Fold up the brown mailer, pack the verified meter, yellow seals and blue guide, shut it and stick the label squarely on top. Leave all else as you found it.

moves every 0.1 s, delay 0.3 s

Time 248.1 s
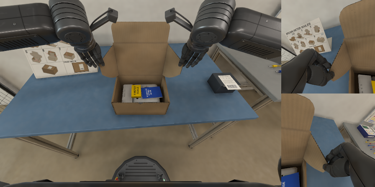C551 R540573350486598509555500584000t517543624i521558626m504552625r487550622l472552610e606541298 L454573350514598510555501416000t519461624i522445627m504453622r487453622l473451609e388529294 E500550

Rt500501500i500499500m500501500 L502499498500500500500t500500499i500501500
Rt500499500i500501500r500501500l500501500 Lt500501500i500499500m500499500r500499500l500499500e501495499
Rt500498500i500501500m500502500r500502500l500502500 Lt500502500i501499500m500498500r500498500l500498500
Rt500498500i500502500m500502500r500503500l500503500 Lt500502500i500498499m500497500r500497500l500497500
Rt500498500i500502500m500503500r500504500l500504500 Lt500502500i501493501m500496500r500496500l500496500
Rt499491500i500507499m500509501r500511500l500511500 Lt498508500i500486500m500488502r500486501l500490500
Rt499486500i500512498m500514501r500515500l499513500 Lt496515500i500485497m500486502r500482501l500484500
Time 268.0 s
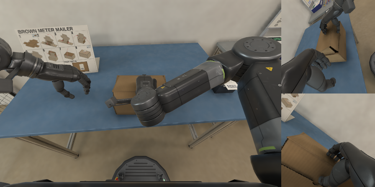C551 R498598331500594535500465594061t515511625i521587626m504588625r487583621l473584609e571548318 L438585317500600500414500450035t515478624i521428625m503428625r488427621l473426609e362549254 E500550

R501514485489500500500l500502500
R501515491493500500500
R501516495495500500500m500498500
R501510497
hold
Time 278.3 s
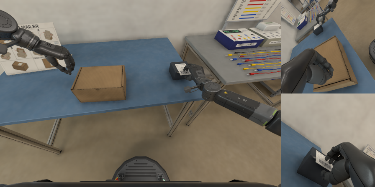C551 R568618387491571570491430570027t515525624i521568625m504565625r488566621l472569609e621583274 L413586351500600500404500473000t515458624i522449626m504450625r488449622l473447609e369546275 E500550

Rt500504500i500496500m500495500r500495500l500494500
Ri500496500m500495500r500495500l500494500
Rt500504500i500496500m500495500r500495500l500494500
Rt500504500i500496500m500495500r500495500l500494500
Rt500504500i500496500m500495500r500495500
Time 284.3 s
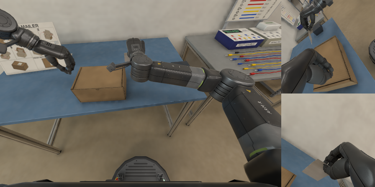C551 R485578379488570570488429569000t515540623i521551625m504551625r487548621l472549610e572572316 L413585351500600500404500473000t515458624i522449626m504450625r488449622l473447609e369546274 E500550

B497516496
B494527494
B492537492
B490546490
B489552488
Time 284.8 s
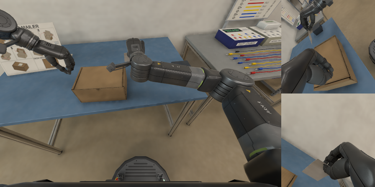C551 R484579379488570570489429569000t515540623i521551625m504551625r487548621l472549610e571572316 L413585351500600500404500473000t515459624i522449626m504450625r488449622l473447609e369546274 E500550

B489556487
B489558487
Lt501497499i499503499 B488556488
B489553489
B490547489
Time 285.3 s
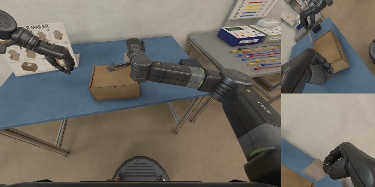C551 R485578379488570570488429569000t515540623i521551625m504551625r487548621l472549610e574572317 L413585351500600500404500473000t515459624i522449626m504450625r488449622l473447609e372546274 E500550

B492539491
B494529493
B497518496
hold
hold
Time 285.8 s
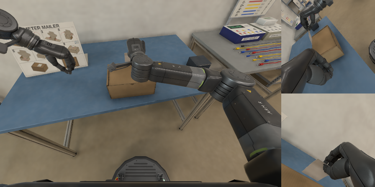C551 R486578379489570570488429569000t515540623i521551625m504551625r487548621l472549610e575572316 L414586351501600500404500473000t515459624i521449626m504450625r488449622l473447609e373546275 E500550

hold
hold
Lt500498499i500502499
hold
hold
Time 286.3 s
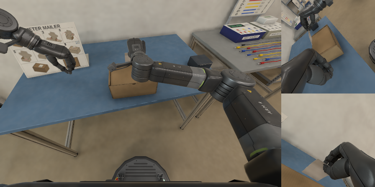C551 R485579379488570570489429569000t515540623i521551625m504551625r487548621l472549610e572572315 L414585351500600500404500474000t515459624i521449626m504450625r488449622l473447609e369545274 E500550

hold
hold
hold
Li500503499
R500501498 L505499502
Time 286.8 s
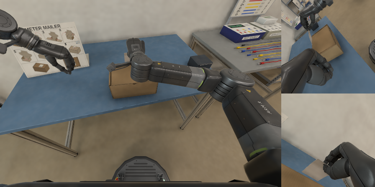C551 R485578379488570570488429569000t515540623i521551625m504551625r487548621l472549610e572572316 L413586351500600500404500473000t514459623i521449625m504450625r488449622l473447609e370546274 E500550

R499511495500499498500 L521500513t501497500
R498520491501499497500 L540500525
R500523488 L551501532
R503519486502500500500 L553501533500501500500e531495540
R504515485503500501500t499508498i499492497m501495497 L552501533e534494538
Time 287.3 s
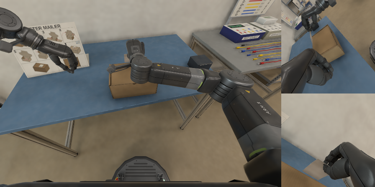C551 R485581378489570570487429569000t515540623i521551625m504551625r487548621l472549610e572573316 L418586354500600500404500474000t514459624i521449625m504450625r488449622l473447609e371545277 E500550

R503515484 L551500532501501500500i499503499e538496539
R502515485503500500500 L551501532e541499537
R502517487503500500500t500510497i499492497 L552502532e544501535
R503518489503500500500i499491497 L553507530e547502532
R503519490503500501500 L553511526e547504528
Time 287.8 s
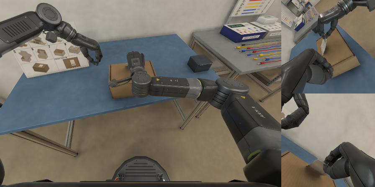C551 R485590371489568572486427567000t515540624i521551625m504551625r487548621l472549610e573579313 L442587371500600499403500475000t514459624i521449625m504450625r488449622l473447609e386543296 E500550

R502520491504500501500 L554517521
R501519493e500510496 L550519517
R501512496502500500500 L532513509
L513505503i500503499
L500499499501500500500
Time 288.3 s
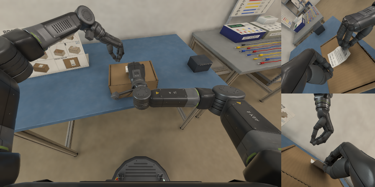C551 R485600367489564576487423562000t515540624i520550625m504551624r487548621l472549610e574586310 L467592384500600499403500475000t514459624i521449626m504450625r488449622l473447609e408545311 E500550

hold
hold
L501499499
hold
hold
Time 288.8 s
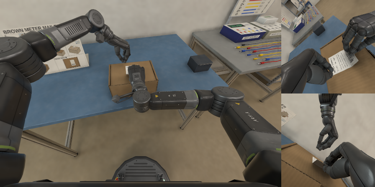C551 R486602366489563577487422561000t514539624i520550625m504551624r487548621l472549610e574587310 L473595386500600500403500475000t514459624i521449626m504450625r488449622l473447609e415547314 E500550

L501498499
hold
Rt501511496m500496499
hold
hold
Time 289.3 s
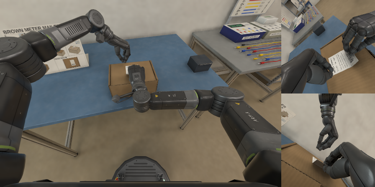C551 R485602366489563577487422562000t514539624i520550625m504551624r487548621l472549610e574587310 L473595386500600500403500475000t514459624i521449626m504450625r488449622l473447609e415547314 E500550

L506504498
L515512497
L522519495
L523521496
L516518497
